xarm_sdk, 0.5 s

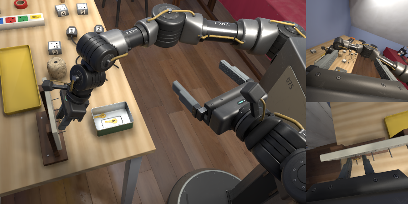R 753 -85 148, 43 15 -89, 33 -94 0, 31. L 409 20 503, 48 -87 -14, -87 -49 9, 110. Camera 573 389 890, -12 -61 -79, -99 3 13
right.set_servo_cartesian([752.6, -85.4, 147.6, 179.9, -27.0, 19.1])
right.set_gripper_position(243)
left.set_servo_cartesian([409.1, 19.8, 503.3, 148.3, -80.3, -29.2])
left.set_gripper_position(850)

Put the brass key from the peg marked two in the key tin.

right.set_servo_cartesian([752.9, -85.3, 147.6, 180.0, -27.0, 19.3])
right.set_gripper_position(195)
left.set_servo_cartesian([409.1, 19.9, 503.3, 148.3, -80.3, -29.2])
